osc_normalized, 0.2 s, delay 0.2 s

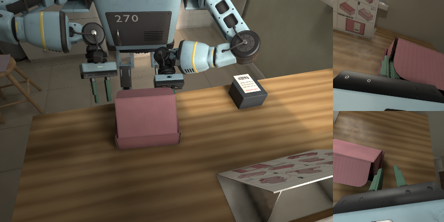R 445 -143 168, 64 4 -77, 37 -89 26, 30. L 448 103 116, 94 6 -34, 9 -99 7, 2. Base. Camera 944 2 683, -63 10 -77, 12 99 3

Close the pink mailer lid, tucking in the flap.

[0.087, 0.054, 0.113, -0.065, 0.344, 0.100, 0.13, 0.000, 0.000, 0.000, 0.000, 0.000, 0.000, 1.00, 0.000, 0.000, 0.000]
